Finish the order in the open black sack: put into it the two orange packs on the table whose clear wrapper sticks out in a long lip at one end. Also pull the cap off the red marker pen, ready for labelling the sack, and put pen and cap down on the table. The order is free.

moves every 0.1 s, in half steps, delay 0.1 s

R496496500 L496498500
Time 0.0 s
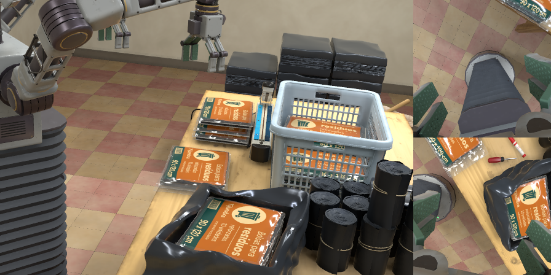C523 R507616642500600499560500420112e421582594 L430631745499600500560501420112e347589801

R496508500500496498500
R494526498498490496500
R494548494496482492500
R494568490494476488500e493526464
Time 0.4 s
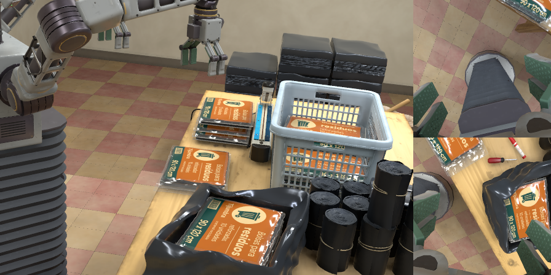C523 R507622642503600498566497425112e421585590 L430631745499600500560501420112e347589801

R494584488492470484500e489532458
R492594488492468484500e489538456
R492600490492466484500e489542456
R492598490492466484500e489540460
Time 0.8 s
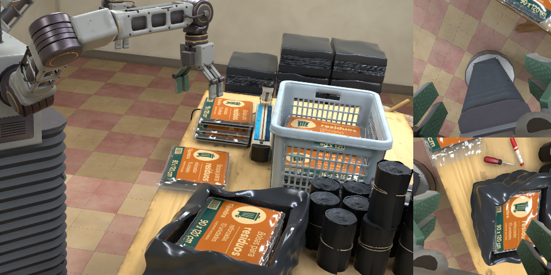C523 R506641639514599494580485442112e418592581 L430631745499600500560501420112e347589801

R492600492492464484500e487536464
R490598496492464484500e487528472
R486602510492466484500e492522480
R483598526492468484500e504516492
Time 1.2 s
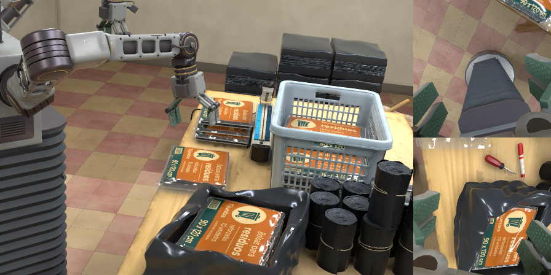C523 R505664639527596494590472466112e414599575 L430631745499600500560501420112e347589802

R477592547492472486500
R474582567494476488500
R472566581496482490500
R472548587498488494500
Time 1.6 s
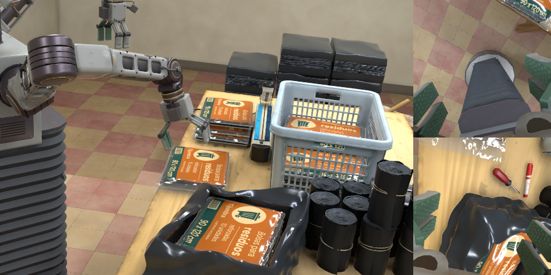C523 R500681652537593495591463483112e421601576 L430631745499600500560501420112e347589801

R474536581500492496500
R478524569
R481514556e556538517
R483510550500498500500e552536519 L496496500
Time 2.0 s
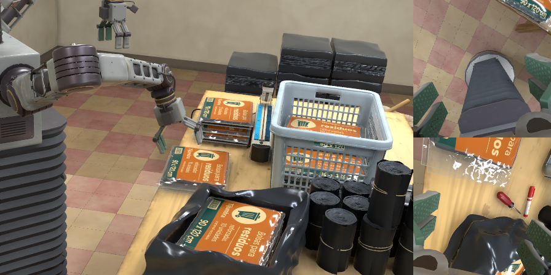C523 R496688667538592495591461487112e434608580 L430631745499600501560501420112e347589801

R483510548e549526525
R485510548e545520529
R485508548e539504535
R485510546500498498500
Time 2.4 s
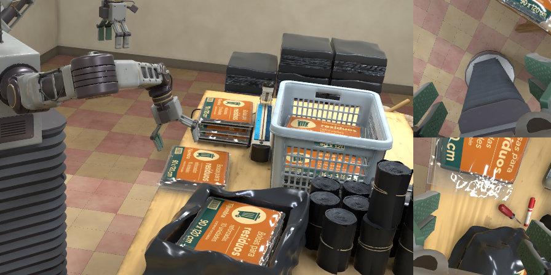C523 R493691677538592495591462488112e443611586 L430631745499600501560501420112e347589801

R485510546
R483512554
R480514567502498500500
R476518577502496500500
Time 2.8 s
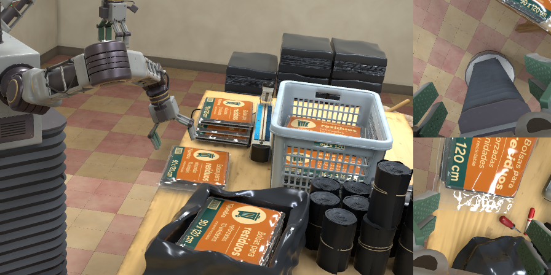C523 R490694688539592495591460489112e449603599 L430631745499600501560501420112e347589801

R472522589
R472526599500496498500
R474536601
R480548593
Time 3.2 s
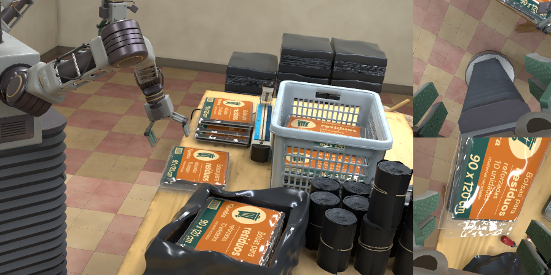C523 R485700708540592495591460491112e456596624 L430631746499600501560501420112e347589801

R494562572502496500500
R507572554
R517578532502498498500e535554553
R522574515e543578521
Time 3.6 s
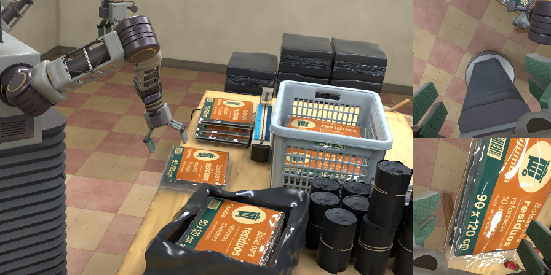C523 R486715720540591496591460492112e462602642 L430631746499600500560501420112e347589801

R524562503e538576499
R520544498e524552497
R510522496
R504506498
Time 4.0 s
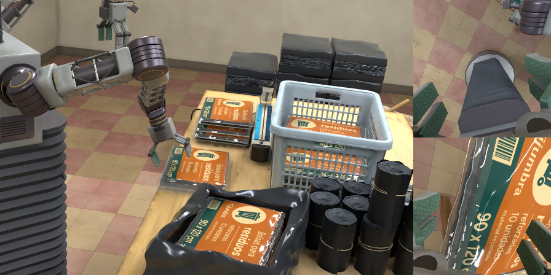C523 R490726721540591496591459492112e467613642 L430631745499600501560501420112e347589801

hold
hold
R498496498
hold
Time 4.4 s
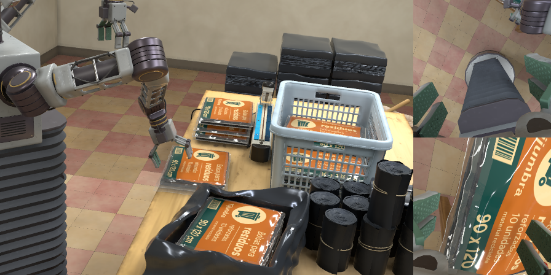C523 R490726721541591497591459492112e467613641 L430631745499600500560501420112e347589801

R496494498
R496492498
hold
hold
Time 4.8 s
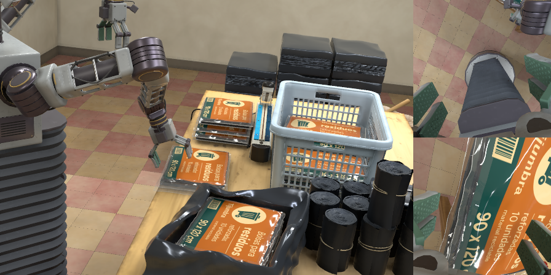C523 R490726720541591497591459492112e467613641 L430631745499600500560501420112e347589801

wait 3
R496494500e498506500 L496496500e502510498
Re498512498 Le502516496
Re496516494 Le504520494
Re496518494 Le504522492
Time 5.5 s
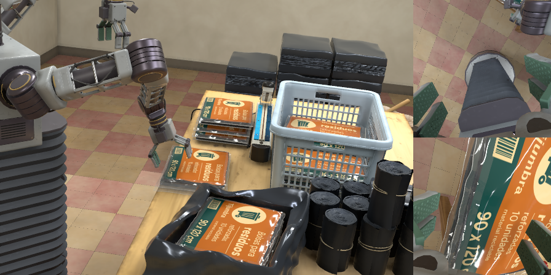C523 R490726720541591497591459492112e466615640 L430631745499600500560501420112e347591800

Re494522492 Le504526490
Re494524490 Le504528488
Re494526488 Le504530488
Re494528488 Le504532488
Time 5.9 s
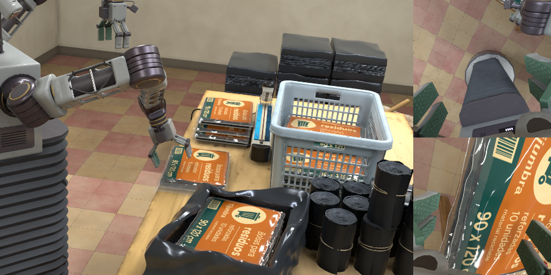C523 R490725720541591497591459492112e465619637 L430631745499600500560501420112e347596798

Re492528490 Le504534486
Re492530490 Le504534484
Re492532490 Le506534484
Re492530490 L496496500e506534484
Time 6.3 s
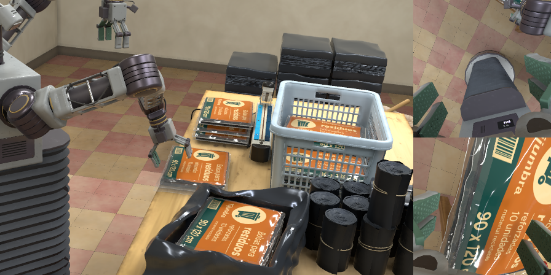C523 R490726720541591497591459492112e463625633 L430631745499600500560501420112e347603795

Re492530490 Le506534484
Re494532492 Le506534484
Re494528494 L496498500e508530486
R498498500e496524496 Le508526486
